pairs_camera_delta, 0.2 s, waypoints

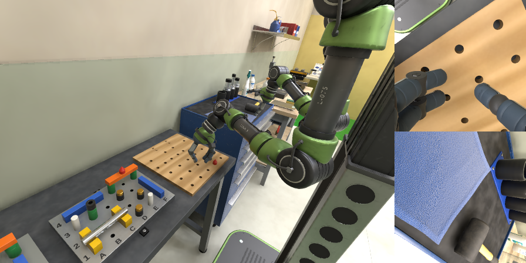R 342 -177 1150, -40 24 88, -20 -97 17, 126, tips 0 -75 146, 12 74 147, -12 74 147. L 15 119 821, -12 87 48, -95 5 -32, 27, tips 0 23 146, 12 -21 147, -12 -21 147. Base. Camera 1439, 11 -88 -47

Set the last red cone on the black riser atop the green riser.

R: position x=+0 y=+0 z=+0 thumb thumb_x=+0 thumb_y=+0 thumb_z=+0 index index_x=+0 index_y=+0 index_z=+0 middle middle_x=+0 middle_y=+0 middle_z=+0 | L: position x=+46 y=-14 z=+52 rotation rx=-2.7 ry=+19.0 rz=+9.6 thumb thumb_x=+0 thumb_y=+0 thumb_z=+0 index index_x=+0 index_y=+0 index_z=+0 middle middle_x=+0 middle_y=+0 middle_z=+0 | base forward=+0 left=+0 turn_left=+0.0
